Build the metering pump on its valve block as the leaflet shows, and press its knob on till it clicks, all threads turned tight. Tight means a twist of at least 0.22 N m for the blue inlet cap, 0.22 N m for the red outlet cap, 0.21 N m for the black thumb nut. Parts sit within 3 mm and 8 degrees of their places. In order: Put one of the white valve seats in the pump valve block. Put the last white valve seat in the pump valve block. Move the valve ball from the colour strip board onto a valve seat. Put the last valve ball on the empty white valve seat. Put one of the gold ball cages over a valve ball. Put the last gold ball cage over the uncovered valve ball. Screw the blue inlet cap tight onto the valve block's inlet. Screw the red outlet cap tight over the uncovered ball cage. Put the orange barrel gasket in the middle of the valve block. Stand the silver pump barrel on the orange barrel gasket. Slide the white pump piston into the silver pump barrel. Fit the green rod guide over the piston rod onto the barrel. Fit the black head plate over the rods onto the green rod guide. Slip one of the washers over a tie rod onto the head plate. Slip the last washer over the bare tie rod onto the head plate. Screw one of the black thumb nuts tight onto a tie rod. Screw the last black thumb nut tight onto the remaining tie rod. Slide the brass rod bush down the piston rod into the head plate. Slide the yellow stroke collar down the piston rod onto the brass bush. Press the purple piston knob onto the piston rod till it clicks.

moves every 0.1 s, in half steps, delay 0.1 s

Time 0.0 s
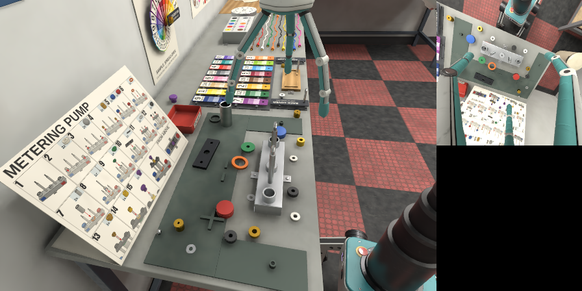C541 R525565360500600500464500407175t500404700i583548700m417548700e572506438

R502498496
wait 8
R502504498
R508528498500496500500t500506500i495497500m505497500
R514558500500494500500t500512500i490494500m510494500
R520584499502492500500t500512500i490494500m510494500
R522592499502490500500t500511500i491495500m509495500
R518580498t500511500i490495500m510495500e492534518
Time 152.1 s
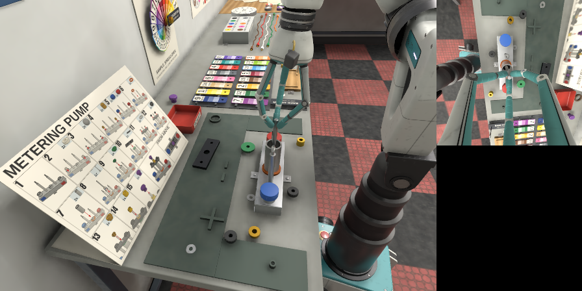C541 R527591370489599492427497568009t500488699i509504700m490505700e562483456

R490446514502512498500t500498500i502501500m498501500
R475444547502518496500t500492501i509505500m493504500
R458462579502522494500t500486500i513508500m488507500
R445488607504526492500t500482500i516510500m485509500
R439512617504526492500t500482500i515510500m484509500e518534566
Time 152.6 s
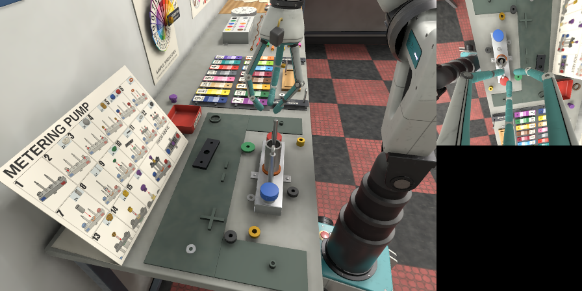C541 R521583381491599494436499577038t500473699i522512700m479512700e567485464

R444544605504526492500t500487500i512507500m488507500e505536552
R456576587504526494500t500494500
R471608553504528494500m497502500
R485626524506528494500
R496636504506528494500e437536475
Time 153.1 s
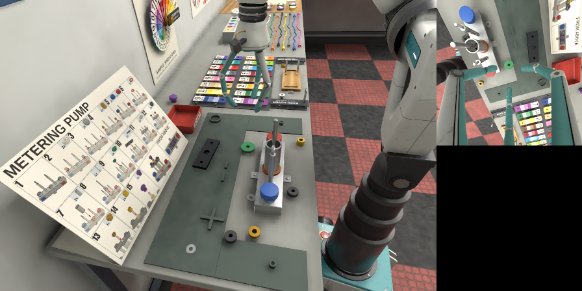C541 R513599399496600497452500588064t500461699i533519700m467519700e563493471

R500636496504526494500e435538469
R502626496502524496500
R502610498502520496500
R504582502
R508558506
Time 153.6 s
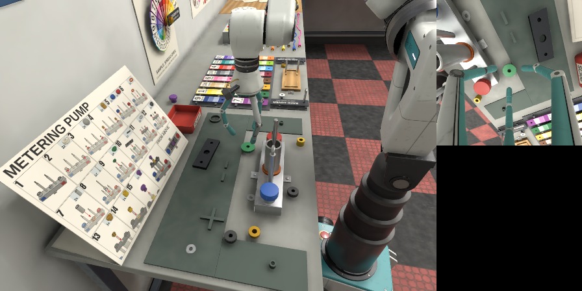C541 R513622399500600500466500594064t500461699i533519700m467519700e553499465

R508534506
R508518504
R504508500
R502502498
hold
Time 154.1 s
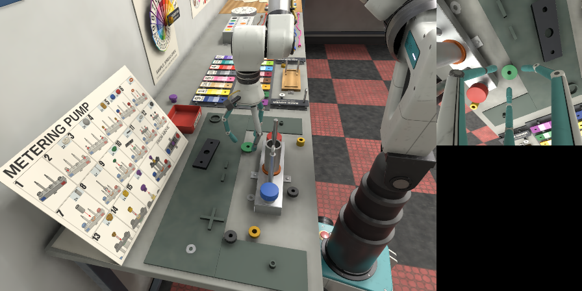C541 R514629400500600500467500594064t500461699i533519700m467519700e549503465

hold
R502516498t500502500i497498500m503499500
R500534498t500505500i495497500m504498500
R500540498500502500500m504497500e482518494
R500530498t500505500i495497500m504497500
Rt500505500i495497500m504497500
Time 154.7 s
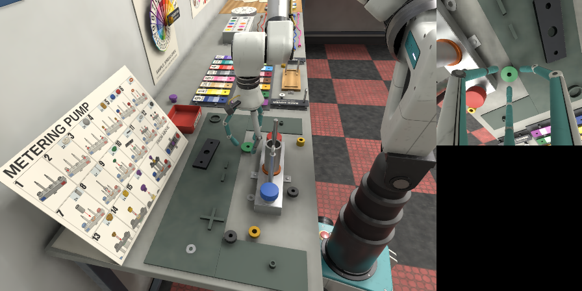C541 R514633400500600500467500594056t500465699i529517700m470518700e547505465

Ri495497500m505498500
Rt500505500i495497500m505498500
Rt500505500i495497500m505498500
R500498498i495497500m504497500
Rt500501500i497499499m502498499
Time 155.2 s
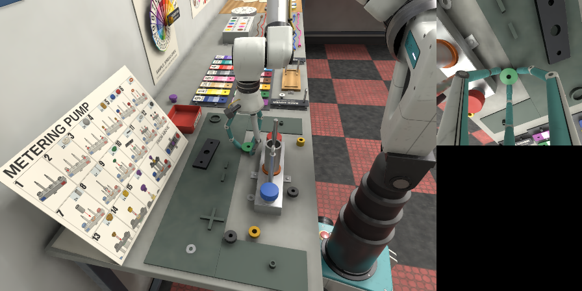C541 R514635400500600500468500595041t500473700i522513700m476514700e547505464

Rt500505499i492496498m507495498
Rt500509498i488493496m513493496
Rt500512496i486491495m515492495
Rt500511497
R502488498500492500500
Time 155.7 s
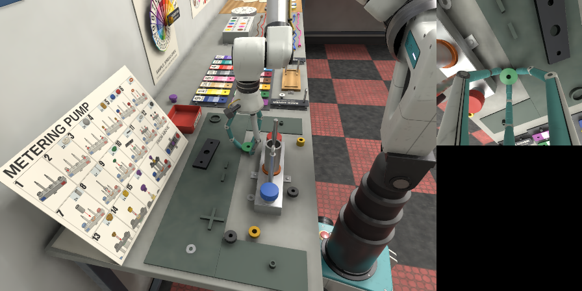C541 R514635400500600500468500595038t500474699i521512700m477513699e546505464

R502470498500478500500
R502450498500466500500
R502438496500456500500
R502432496500454500500
R502430494500452500500
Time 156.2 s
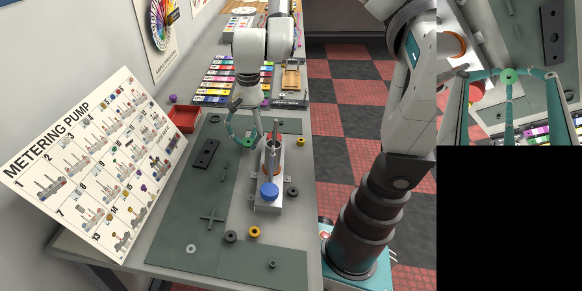C541 R514629400500600500453500588038t500474699i521512699m477513699e549503466

R504432492502452500500
R506432488502452500500e524480509
R508434482502452500500e520482506
R511434476500452500500e518484504
R513438474500452498500e514488504
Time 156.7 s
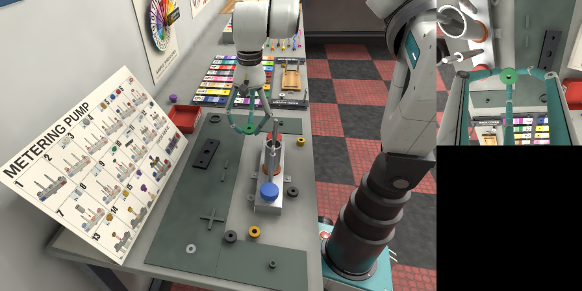C541 R514615399499600500426499567038t500474699i521512699m477513699e555499468

R515438470500452498500
R515440468500452498500
R517442466500452500500
R517442466500452500500
R517442466500452500500
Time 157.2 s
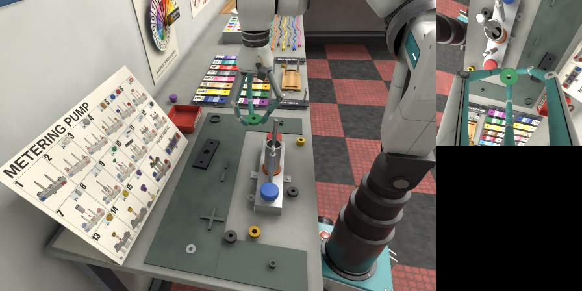C541 R518602392500600500406500535038t500474699i521512699m477513699e557496468

R517442466500452500500
R517442464502452500500
R517442464502452498500e500490490
R517442464500452498500i487491495m514493496e500490488
R517442466500452498500
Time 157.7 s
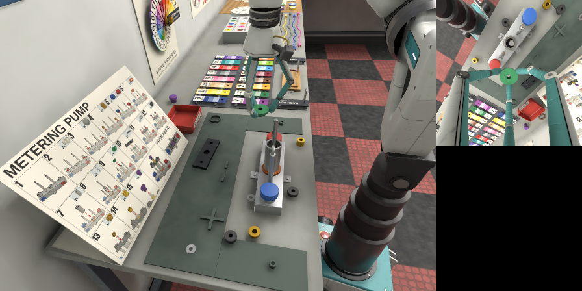C541 R521591386499600500400499504038t500474699i521512699m477513699e557495466

R517442466500452500500
R517442466500452500500
R517442466500452500500
R517442466500450500500
R517442464500452500500
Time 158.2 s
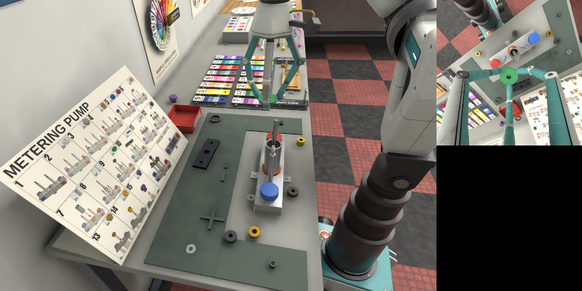C541 R524578379500600500406500467038t500474699i521512699m478514699e557493463

R517442464502452500500
R517442464502452498500e492494480
R517442466500452498500e492494480
R517442466500452498500
R513458472500460500500
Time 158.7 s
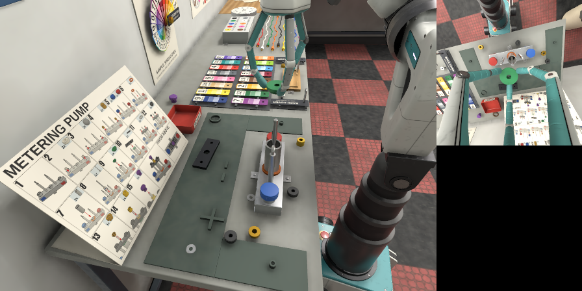C541 R527567372500600500423500436038t500474699i521512699m478514699e555491459

R504486482
R498510490
R494518496
R496514498
hold
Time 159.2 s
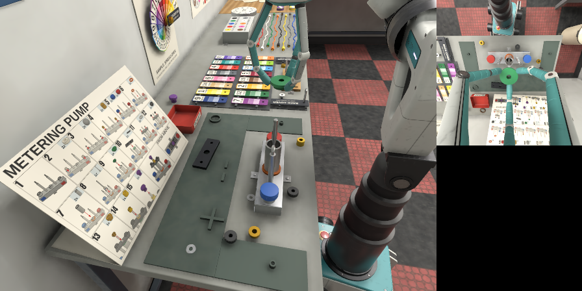C541 R528565370500600500433500426038t500474699i521512699m478514699e552493457

Ri486492496m513492496
R502500498
hold
hold
R500528496500498500500
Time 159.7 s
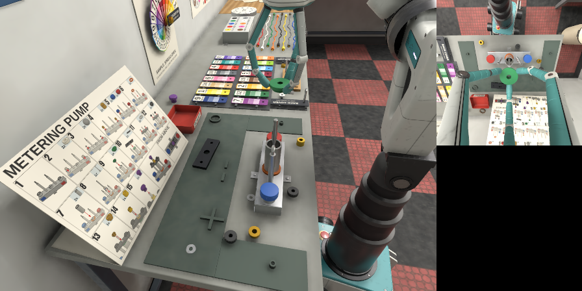C541 R528566370500600500432500426038t500474699i521512699m478513699e552493457

R498554496
R500576496
R500576498e482526506
R502566498
R502556498
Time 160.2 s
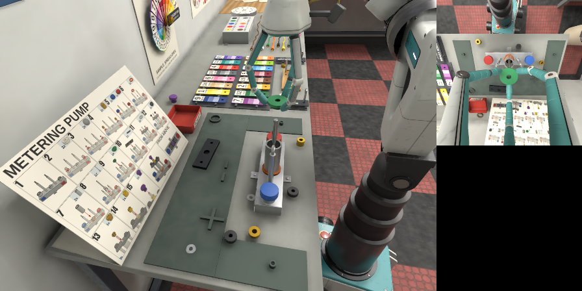C541 R527579370500600500433500426038t500474699i521512699m478513699e549497458

R502544498
R500536496
R502536498
R502544498
R502556498
